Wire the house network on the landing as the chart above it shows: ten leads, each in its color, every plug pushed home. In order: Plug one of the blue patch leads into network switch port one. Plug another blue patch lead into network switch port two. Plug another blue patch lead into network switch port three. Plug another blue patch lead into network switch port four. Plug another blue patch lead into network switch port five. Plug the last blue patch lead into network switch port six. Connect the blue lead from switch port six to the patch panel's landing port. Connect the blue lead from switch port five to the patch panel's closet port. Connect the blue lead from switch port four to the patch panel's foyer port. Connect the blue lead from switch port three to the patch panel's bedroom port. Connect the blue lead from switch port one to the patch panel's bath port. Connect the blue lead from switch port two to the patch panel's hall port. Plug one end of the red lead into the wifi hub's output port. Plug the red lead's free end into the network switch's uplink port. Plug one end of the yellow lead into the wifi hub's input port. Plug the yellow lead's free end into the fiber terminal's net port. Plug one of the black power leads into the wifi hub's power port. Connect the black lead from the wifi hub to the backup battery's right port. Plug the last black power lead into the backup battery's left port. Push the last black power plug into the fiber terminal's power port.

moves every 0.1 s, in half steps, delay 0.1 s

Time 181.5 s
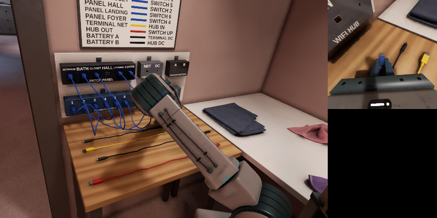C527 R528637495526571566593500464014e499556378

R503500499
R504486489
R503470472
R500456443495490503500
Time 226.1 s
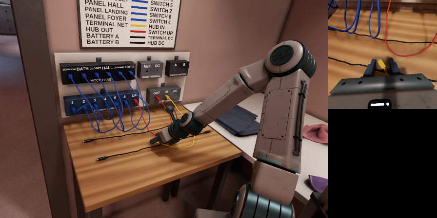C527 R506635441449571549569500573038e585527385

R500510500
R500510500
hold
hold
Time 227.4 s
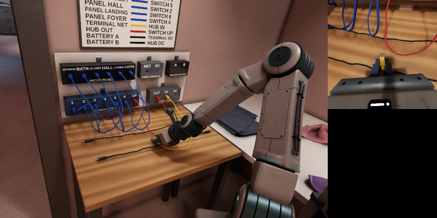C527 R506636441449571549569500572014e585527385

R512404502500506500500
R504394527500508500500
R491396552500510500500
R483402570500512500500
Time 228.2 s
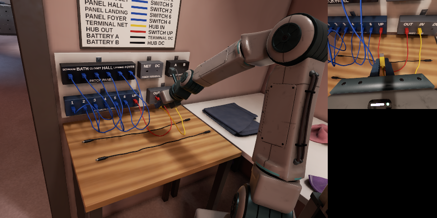C527 R505597456456571555578500562014e568510359

R483408576500512500500
R483416576500512500500
R479430573500512500500
R476462572502510501500
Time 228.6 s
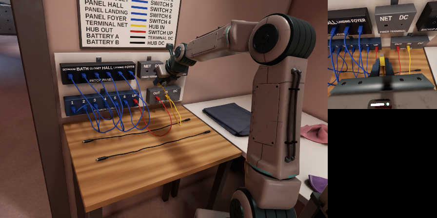C527 R501578472461571558583500555014e561512362

R471492568502508501500
R472518558
R476528547
R486522529502502501500
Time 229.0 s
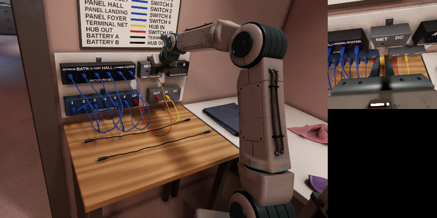C527 R495574487464571560586500550014e554517373

R492512516
hold
R497502501
hold
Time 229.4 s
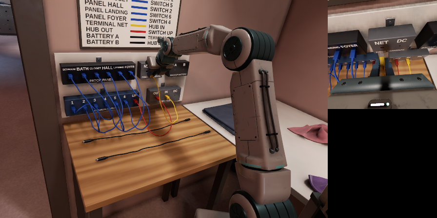C527 R493578491465571561587500549014e552520377

hold
hold
hold
hold
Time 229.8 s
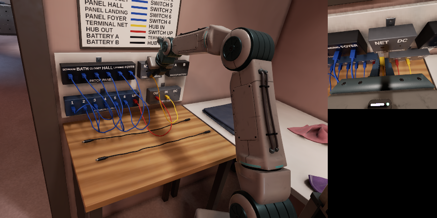C527 R493578491465571561587500549014e552520378

hold
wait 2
R502498501
R501494504498500499500
R500492506
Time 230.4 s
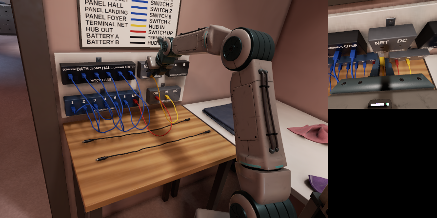C527 R493578491465571561587500549014e552520377

R497492508499500497500
R497494508
R497494509
R496496511500502500500
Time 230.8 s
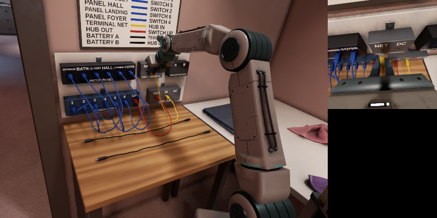C527 R493576492466572561587500549014e551521379

R494498511
R494502511
R494502511
R494502511
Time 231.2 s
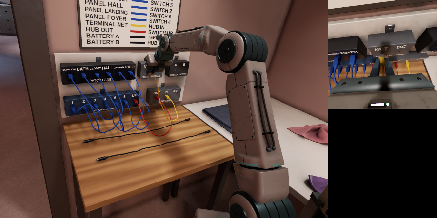C527 R492576495466572561587500549014e550523381

R493500508
R494500513
R493500515
R493500515
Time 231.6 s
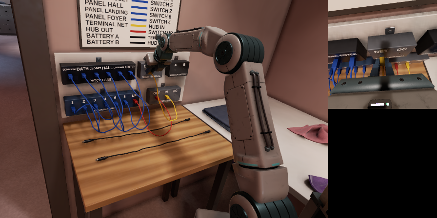C527 R491576497466572561587500549014e549524383

R490500516
R489500520
R489500520
R489500520
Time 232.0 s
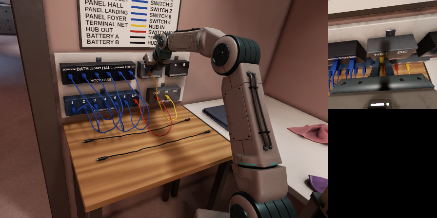C527 R490576498467573560587500549014e548526384

R485500525
R499504504500500500500
R498502506504500501500
hold
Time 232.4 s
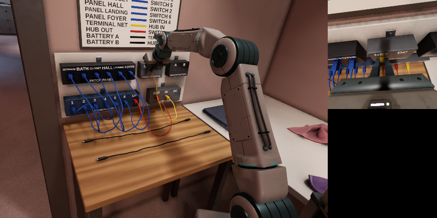C527 R490576498467574559587500549014e548526385

hold
hold
hold
R499500504503500503500
R499500502
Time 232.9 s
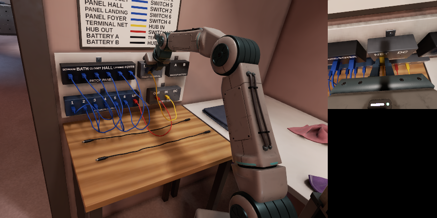C527 R490576498467573560587499549014e548526384

hold
hold
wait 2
R499500502500500500510
hold
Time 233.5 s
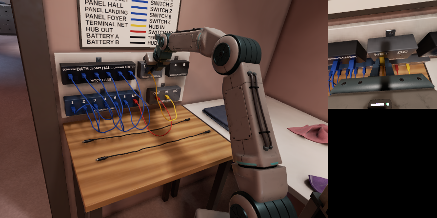C527 R490576498466572561587500549014e548525384

hold
hold
R501496496
R507484485
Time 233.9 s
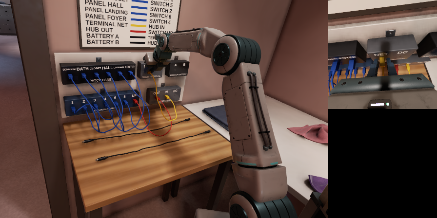C527 R490576498466572560587500549024e548526384

R518472472502502501503
R537470460500504500500
R555482455498510499505
R575512458492518497500
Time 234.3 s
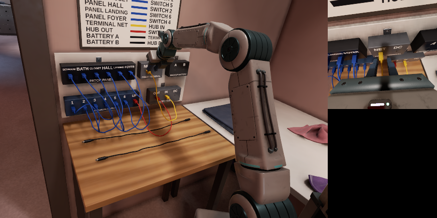C527 R496571492467572561588500547030e551521378

R591542463489526494504
R599562474489532494500
R602570486492536497504
R601574500496540499500
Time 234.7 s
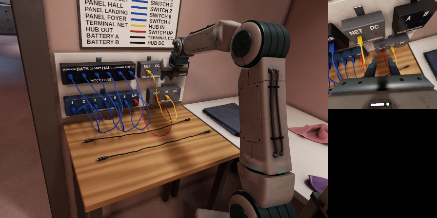C527 R515580485481576562596500529038e554515369

R599580512500540500503
R594584521504540499500
R588584526507540498500
R568580525507532498500
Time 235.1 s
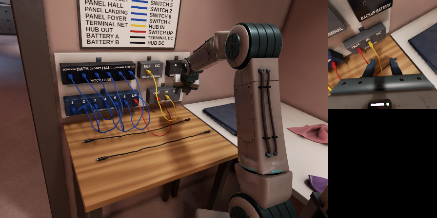C527 R535597488500575566600500500041e551516370

R549576523507526498500
R537574523506520500500
R525572521504516499503
R516572520503512499500
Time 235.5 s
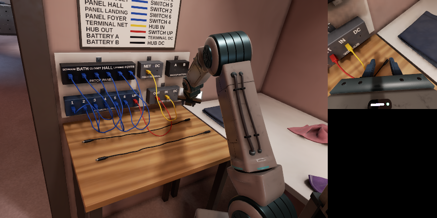C527 R545613493512573568598501483042e540523378

R510572520503510497500
R507568517503508499500
R504560514503506499500
R505540510
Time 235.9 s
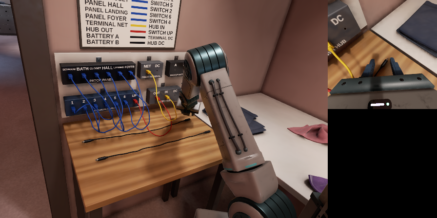C527 R547628497517571568597500476044e531533386

R503524505
R501508503502500501500
hold
hold
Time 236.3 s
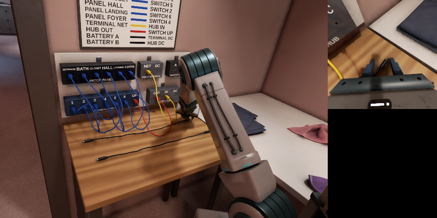C527 R548633499518570569597500475044e528538389

hold
R501508503
R502514507
R502516507
R501514504
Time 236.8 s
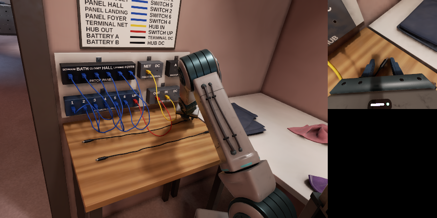C527 R548634499518571569597500475044e527539390

R500512500
R500510500
R500506500
R500504500500500500460
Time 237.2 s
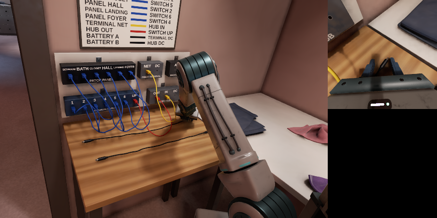C527 R548637500518571569597500475044e527541391

R500504500500500500460
R500504500500500500465
hold
R500502500497500501500
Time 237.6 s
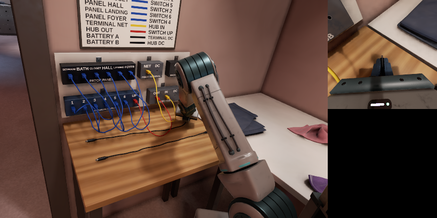C527 R548637500518570569597500475010e526541391

R507484498
R520464492
R544452475500504500500
R567456457500508500500
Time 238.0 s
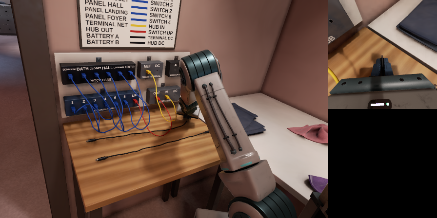C527 R550633499518571568597500475011e529538390

R586466440500510500500
R597472431500512500500
R602470429500514500500
R601466431500516500500
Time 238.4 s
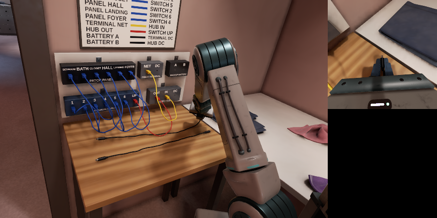C527 R566626488522571567595500468011e536528382

R601458433500516500500
R600452435498518499500
R600446437498518499500
R598444440500518500500
